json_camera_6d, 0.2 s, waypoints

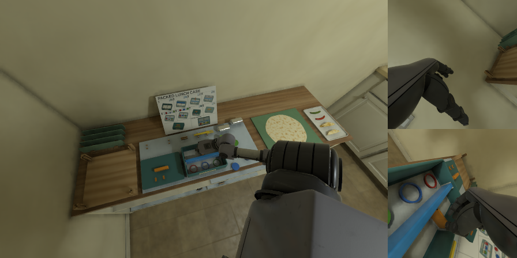R 53 131 919, -17 10 98, -94 28 -19, 15, tips 15 32 124, 22 62 125, 5 61 125, -11 40 66, -27 37 59. L -310 486 475, -60 43 68, 77 56 32, 96, tips 15 12 123, 26 -105 124, 5 -106 125, -16 -106 122, -40 -102 103. Base. Camera 953, 0 -51 -86
{"right": {"position": [0.053, 0.131, 0.919], "rotation": [0.294, 0.955, -0.044, -0.941, 0.281, -0.189], "gripper": 0.015, "thumb": [0.015, 0.032, 0.124], "index": [0.022, 0.062, 0.125], "middle": [0.005, 0.061, 0.125], "ring": [-0.011, 0.040, 0.066], "little": [-0.027, 0.037, 0.059]}, "left": {"position": [-0.310, 0.486, 0.475], "rotation": [0.243, -0.706, 0.665, 0.765, 0.561, 0.316], "gripper": 0.096, "thumb": [0.015, 0.012, 0.123], "index": [0.026, -0.105, 0.124], "middle": [0.005, -0.106, 0.125], "ring": [-0.016, -0.106, 0.122], "little": [-0.040, -0.102, 0.103]}, "base": [0.000, 0.000, 0.000]}

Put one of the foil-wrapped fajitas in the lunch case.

{"right": {"position": [0.053, 0.131, 0.919], "rotation": [0.293, 0.955, -0.044, -0.941, 0.280, -0.190], "gripper": 0.038, "thumb": [0.015, 0.006, 0.126], "index": [0.024, 0.090, 0.128], "middle": [0.005, 0.044, 0.101], "ring": [-0.011, 0.040, 0.066], "little": [-0.027, 0.037, 0.059]}, "left": {"position": [-0.310, 0.486, 0.475], "rotation": [0.243, -0.706, 0.665, 0.765, 0.561, 0.316], "gripper": 0.096, "thumb": [0.015, 0.012, 0.123], "index": [0.026, -0.105, 0.124], "middle": [0.005, -0.106, 0.125], "ring": [-0.016, -0.106, 0.122], "little": [-0.040, -0.102, 0.103]}, "base": [0.000, 0.000, 0.000]}
